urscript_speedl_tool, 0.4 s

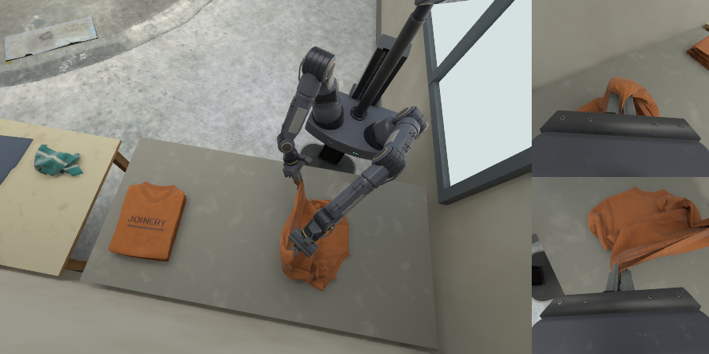R 199 1084 427, 37 82 -44, -54 -19 -82, 3. L 132 1079 92, -58 58 -57, -70 0 71, 4. Base. Camera 2069, 4 92 38, 100 -4 0

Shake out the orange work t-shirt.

speedl(in_tool([-0.001, 0.001, 0.000, 0.00, 0.00, 0.00]), a=5) # right
rq_move(254) # right
speedl(in_tool([0.000, 0.001, 0.001, 0.00, 0.00, 0.00]), a=5) # left
rq_move(255) # left
set_base([0.071, -0.272, 0.004])
